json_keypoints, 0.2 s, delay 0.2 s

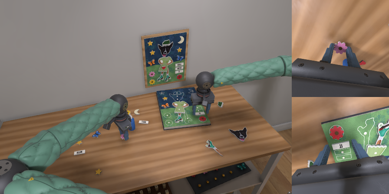R 726 -60 43, 0 0 -100, 19 98 0, 63. L 714 373 38, 0 0 -100, 95 31 0, 35. Base. Camera 5 417 835, 76 -19 -63, -29 -96 -7
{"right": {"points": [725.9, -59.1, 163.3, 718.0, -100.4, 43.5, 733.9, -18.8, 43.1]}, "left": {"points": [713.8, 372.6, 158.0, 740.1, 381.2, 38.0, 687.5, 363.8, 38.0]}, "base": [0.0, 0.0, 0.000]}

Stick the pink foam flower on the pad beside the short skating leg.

{"right": {"points": [663.6, -50.1, 178.4, 661.6, -91.4, 58.3, 665.0, -8.4, 58.5]}, "left": {"points": [641.5, 303.4, 178.4, 666.4, 310.5, 58.5, 618.0, 296.4, 58.3]}}
